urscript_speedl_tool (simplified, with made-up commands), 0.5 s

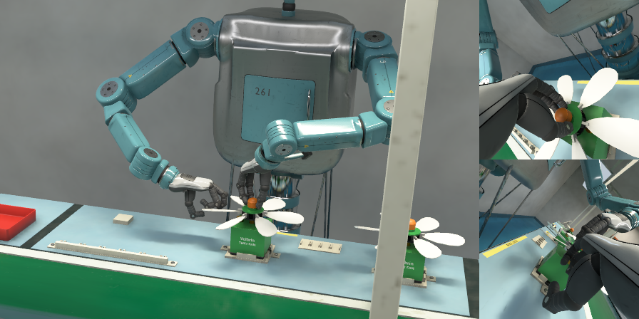R -39 733 1763, 43 90 -9, 88 -44 -17, 22, tips 16 21 107, 17 73 107, 7 43 74. L 67 667 1706, 0 100 -1, 61 0 -79, 25, tips 15 -27 124, 24 -66 125, 6 -67 125. Base. Camera 810, 1 31 95, 100 -5 0

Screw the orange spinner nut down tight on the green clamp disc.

right: speedl(in_tool([0.000, 0.000, 0.000, 0.00, 0.00, 0.00]), a=5)
right: rq_move(196)
right: set_thumb([0.000, 0.000, 0.000])
right: set_index([0.000, 0.000, 0.000])
right: set_middle([0.000, 0.000, 0.000])
left: speedl(in_tool([0.003, 0.000, 0.001, -0.01, 0.00, -1.73]), a=5)
left: rq_move(190)
left: set_thumb([0.000, 0.000, 0.000])
left: set_index([0.000, 0.000, 0.000])
left: set_middle([0.000, 0.000, 0.000])
set_base([0.000, 0.000, 0.000])
